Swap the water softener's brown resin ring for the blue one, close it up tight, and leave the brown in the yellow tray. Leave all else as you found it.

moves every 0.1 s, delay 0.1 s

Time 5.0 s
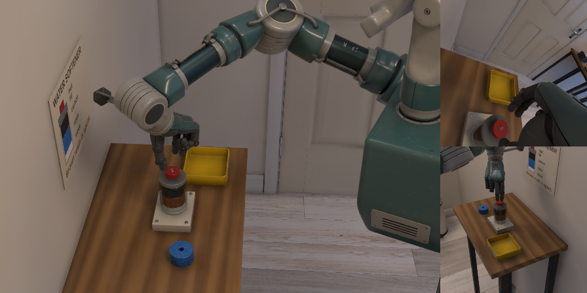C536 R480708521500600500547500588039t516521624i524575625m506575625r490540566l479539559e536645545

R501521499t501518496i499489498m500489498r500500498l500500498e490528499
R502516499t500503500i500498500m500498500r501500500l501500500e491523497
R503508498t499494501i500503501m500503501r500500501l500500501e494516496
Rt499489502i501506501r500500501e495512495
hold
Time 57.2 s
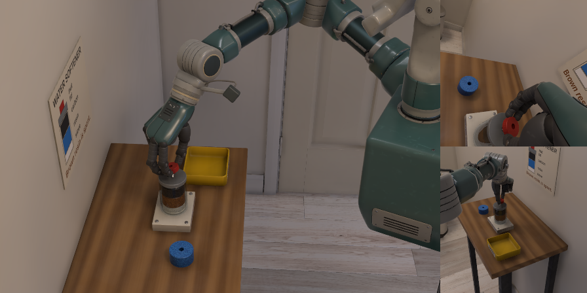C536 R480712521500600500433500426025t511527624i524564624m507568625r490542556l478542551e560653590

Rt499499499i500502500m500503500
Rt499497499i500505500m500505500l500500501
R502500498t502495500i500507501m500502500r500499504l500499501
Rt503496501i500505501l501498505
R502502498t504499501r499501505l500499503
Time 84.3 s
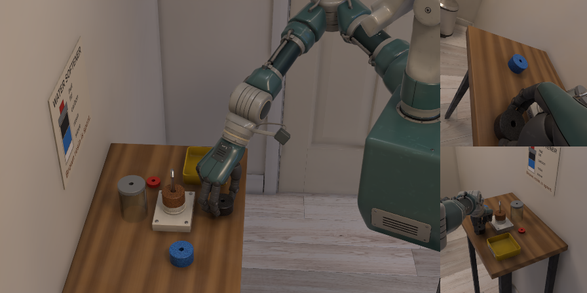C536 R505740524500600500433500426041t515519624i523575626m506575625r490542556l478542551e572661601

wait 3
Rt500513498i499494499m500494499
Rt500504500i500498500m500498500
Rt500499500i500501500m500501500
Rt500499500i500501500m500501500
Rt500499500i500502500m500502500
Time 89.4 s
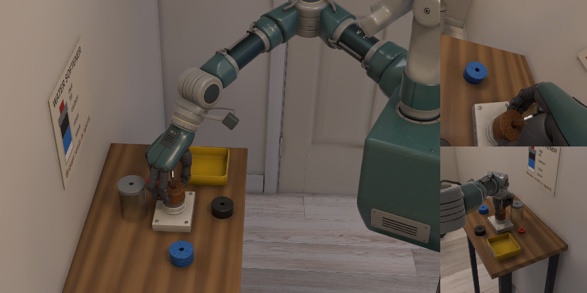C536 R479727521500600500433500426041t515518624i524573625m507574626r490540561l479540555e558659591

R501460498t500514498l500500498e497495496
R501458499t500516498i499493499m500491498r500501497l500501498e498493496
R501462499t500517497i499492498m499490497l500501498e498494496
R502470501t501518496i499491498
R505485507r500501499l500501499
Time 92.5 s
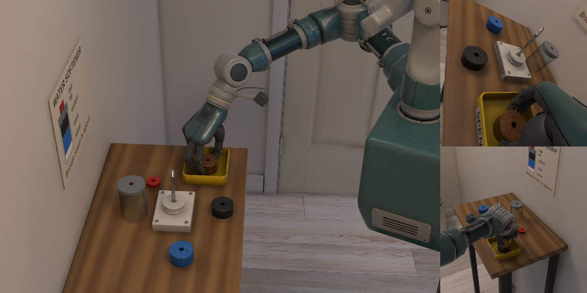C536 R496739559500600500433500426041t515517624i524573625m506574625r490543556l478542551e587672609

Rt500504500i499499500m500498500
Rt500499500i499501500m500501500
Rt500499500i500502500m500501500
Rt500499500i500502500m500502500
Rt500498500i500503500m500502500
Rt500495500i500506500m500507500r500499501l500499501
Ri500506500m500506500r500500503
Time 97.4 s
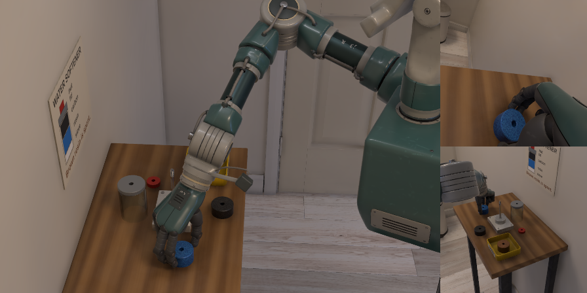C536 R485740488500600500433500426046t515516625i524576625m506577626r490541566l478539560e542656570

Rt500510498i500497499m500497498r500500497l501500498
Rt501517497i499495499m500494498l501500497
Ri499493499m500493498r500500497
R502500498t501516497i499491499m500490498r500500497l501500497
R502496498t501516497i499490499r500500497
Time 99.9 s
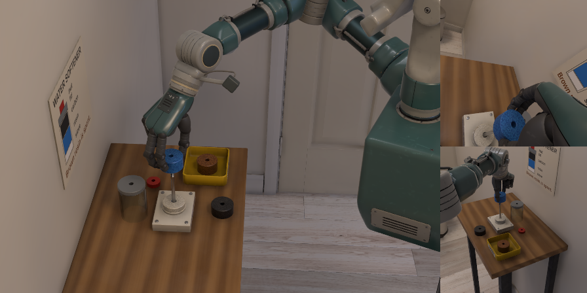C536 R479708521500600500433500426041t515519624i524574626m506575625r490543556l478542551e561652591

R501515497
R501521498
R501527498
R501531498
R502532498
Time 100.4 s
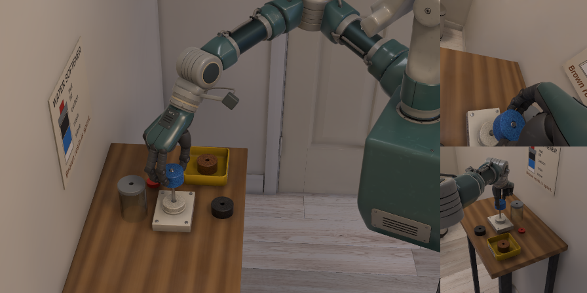C536 R479718521500600500433500426041t516519624i524574626m506575625r490543556l478542551e560656591

R502528498e489521497
R501522498
R501515497
R502510498
R502505498
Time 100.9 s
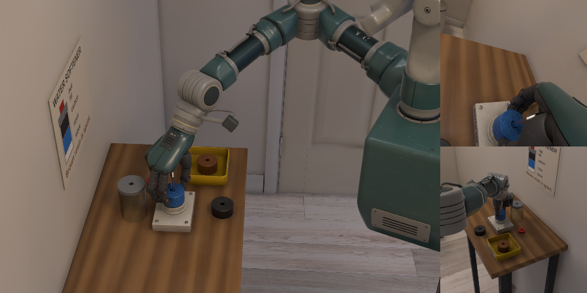C536 R479730521500600500433500426041t516519624i524574626m506575625r490543556l478542551e558661591

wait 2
Rt500509499i500496499m500495499
Rt501500500i500500501m500499500
Rt500499500i500501500m500501500
Rt500499500i500502500m500502500
Rt500498500i500502500m500502500
Rt500498500i500503500m500503500
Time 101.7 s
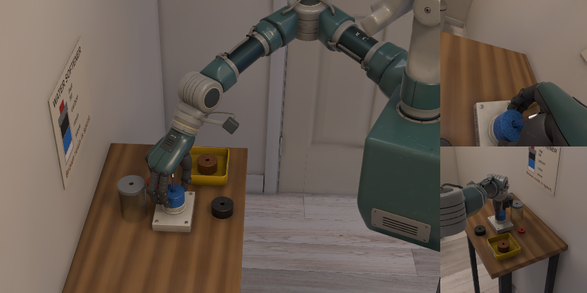C536 R479731521500600500433500426045t516517625i524576626m506577626r490543556l478542551e558661591

Rt500492500i500508500m500508500r500498503l500498503
R501500498i500508500r500499503l500499503
Rr500498506l501498506
Rr500499504l501499503
hold
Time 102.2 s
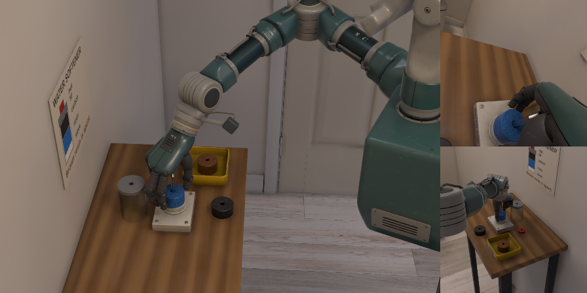C536 R479731521500600500433500426061t516509625i524585626m506585626r490541561l478540555e558662591

Rt499500500r500500502l500500502
R501497498r500500502
R501492498r500500502
R501482498r500500502l501500502
R501470498
R502462498e499493497
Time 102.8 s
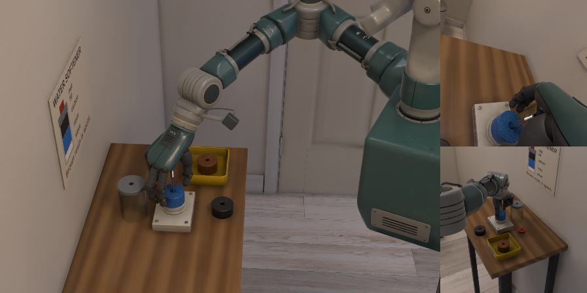C536 R479727521500600500433500426061t515509625i524585626m506585626r490541564l478540558e558660591

R503460499r500499501e499491496
R508466499
R518478500
R529494501
R537510502
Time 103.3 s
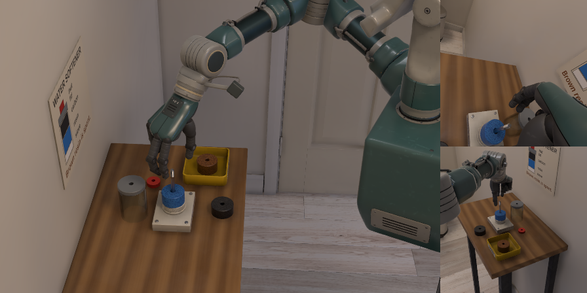C536 R483709522500600500433500426061t515509625i524585626m506585626r490540566l479540559e564652592

R537526501e512514513
R532539500e507518511
R527545499e502521508
R523544499e500523507
R518535499
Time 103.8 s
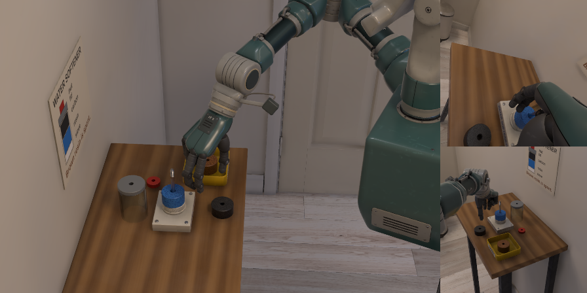C536 R500723523500600500433500426061t515509625i524585626m506585626r490540566l479540559e572655599

R513523498
R508513498
hold
hold
hold
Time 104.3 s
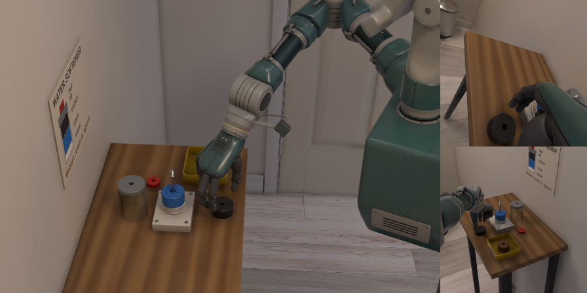C536 R505734524500600500433500426061t515509625i524585626m506585626r490540566l479540559e573659601

hold
hold
R501501498
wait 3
R502504497
R502508497
R502514497
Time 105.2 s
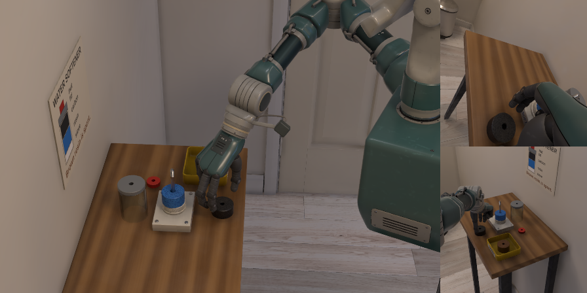C536 R505735524500600500433500426061t515509625i524585626m506585626r490540566l479540559e573659601

R502517497
R503515497
R502511497
hold
R502503497
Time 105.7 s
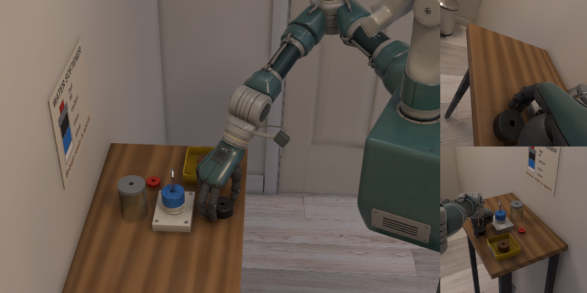C536 R505741524500600500433500426061t515509625i524585626m506585626r490540566l479540559e572663601

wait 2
Rt500505500i500496500m500494500
Rt500511500i500491500m500489500
Rt500511500i500489500m500488500
R502501497t500510500i500490500m500494500
Rt500498500m500499500
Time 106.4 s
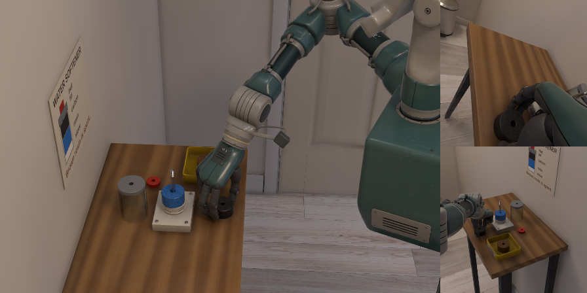C536 R505741524500600500433500426045t515517625i524577626m506576626r490540566l479540559e572663601

Rt501505499i499497499m500496499
Rt501513498i499495499m500493498r500500497l500500497
Rt502519496i499494498m500492497
R502498497i499493498r500500497
R502493497t501519496i499490498m499490497r500500497l501501498
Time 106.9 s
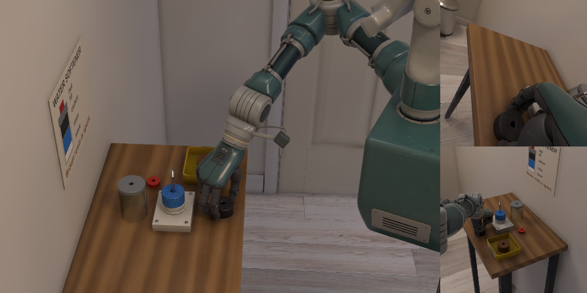C536 R505741524500600500433500426042t515517624i524574626m507574625r490540564l479540557e572663601

R499484497l501501498e498497499
R496473498r500500497l501501498e498491497
R490463497t501518497r500500497l500500498e496489495
R483457496e492491493
R479455496r500501497l500500498e489493492
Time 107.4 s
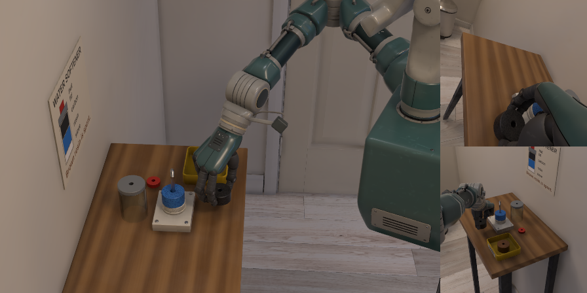C536 R503730524500600500433500426041t515518624i524574625m506574625r490540560l479541554e573657600

R479456496t500516497i499492499m500492498l500501498e487495491
R480463496t500513498i499494499m500493499e485498490
R481474496r499501499l500501499
R477485496
R471495496r500502499
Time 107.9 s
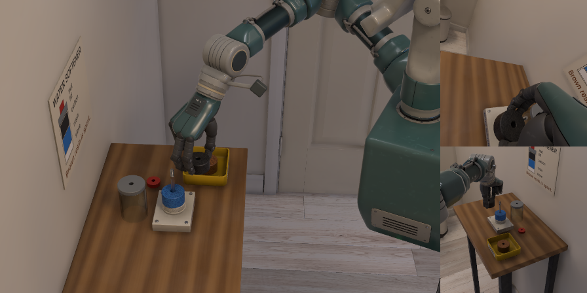C536 R491709522500600500433500426042t515517624i524574626m506574626r490541557l478542552e569650596

R472500496
R480501496
R490501497
R497500498
hold
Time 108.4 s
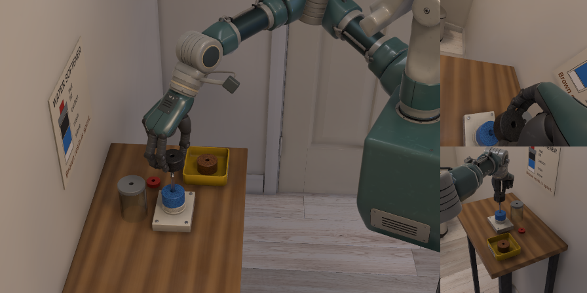C536 R479708521501600500433500425042t515517624i524574626m506574626r490543556l478542551e561652591

hold
hold
R501505497
R501509497
R501513497
R501515498e490514497
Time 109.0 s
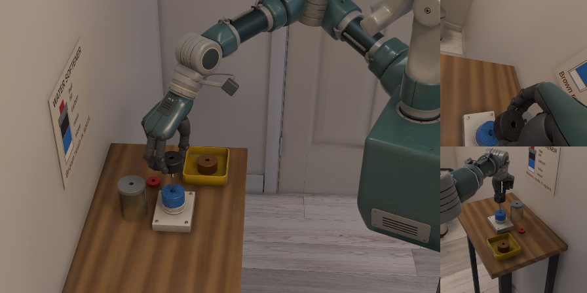C536 R479709521500600500433500426042t515517624i524574626m506574626r490543556l478542551e561653591

R502521498e490515497
R502525498
R502526497
R501522497
R501516498
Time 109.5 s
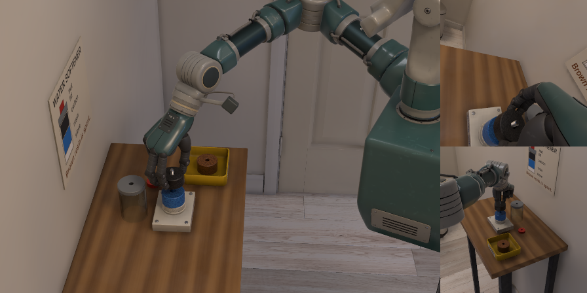C536 R479720521500600500433500426042t515517624i524574626m506574626r490543556l478542551e559656591

R502511498
R502505498
hold
Rt500516498i500493499m500492498
Rt500517497i499492499m500491498
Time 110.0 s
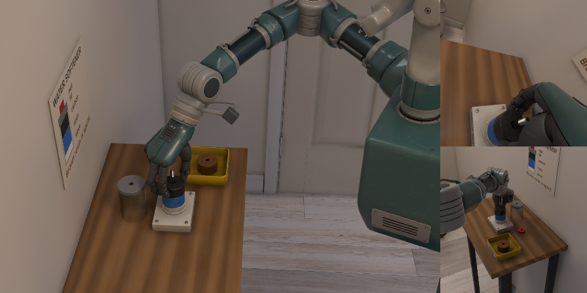C536 R479725521500600500433500426041t514517624i524573626m506574626r490543556l478542551e559659591

Rt500514498i499494499m500493498
Rt500505500i500498500m500498500
Rt500499500i500501500m500501500
Rt500499500i500502500m500501500
Rt500498500i500502500m500502500
Rt500498500i500502500m500502500
Rt500495500i500506500m500507500r500499501l500499501
Rt501490500i500511500m500511500r500499502l500500503
R501500498t501490500i500512500m500511500r500498506l500498505
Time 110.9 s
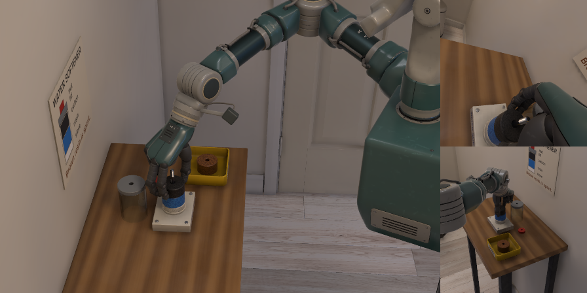C536 R479725521500600500433500426050t514513625i524578626m506578626r490543556l478542551e559659591

Rr500499504l500499503
Rt500498500r500497504l501498504
Rr500498503
Rr500499503l501499503
hold
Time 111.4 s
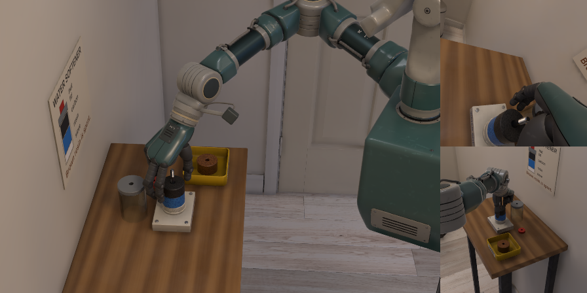C536 R479725521500600500433500426070t515504625i524589626m506589626r490539563l479539557e559659591

Rr500501501
Rr500501501l500500501
Rr500501501
R501500498r500501501
R501498498
R501493498
R502487498
R501477498e496498496
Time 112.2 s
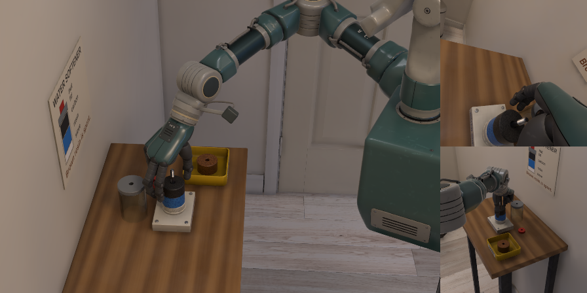C536 R479724521500600500433500426070t515504625i524589626m506589626r491540566l479539560e559658591

R500469498
R496471498
R491481498
R479497498
R470510498
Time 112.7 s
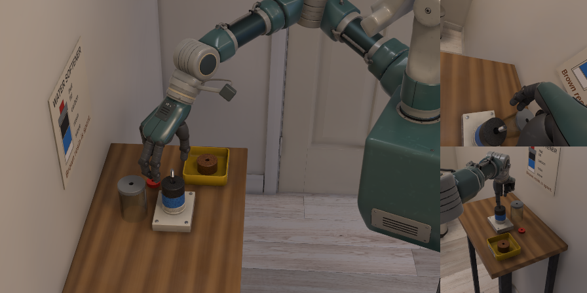C536 R477711521500600500433500426070t515504625i524589626m506589626r491540566l479539560e559653590

R464518498
R465518498e468529475
R474514498e474522477
R485508498e480519482
R494503498
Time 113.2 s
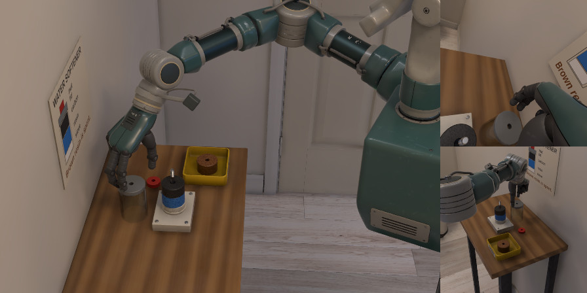C536 R460718521501600500433500426070t515504625i524589626m506589626r491540566l479539560e548661581

hold
hold
hold
R501504499
R501509499
R501514499
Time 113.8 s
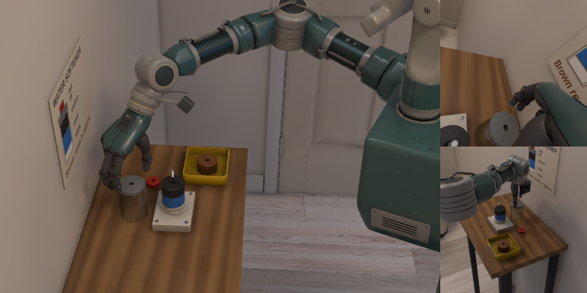C536 R458719521500600500433500426070t515504625i524589626m506589626r491540566l479539560e547662580

R502517499
R502516498
R502511498
R502506498
hold
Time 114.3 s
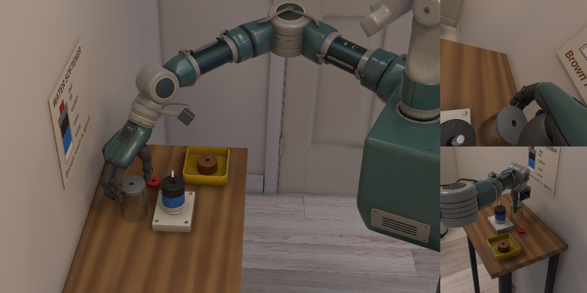C536 R458726521500600500433500426070t515504625i524589626m506589626r491540566l479539560e546666580

hold
R501500498
Rt500501500i500499500m500497500
Rt500507500i500493500m500492500
Rt500510500i500490500m500488500
Rt500510500i500490500m500490500
Rt500508499i500496499m500494499
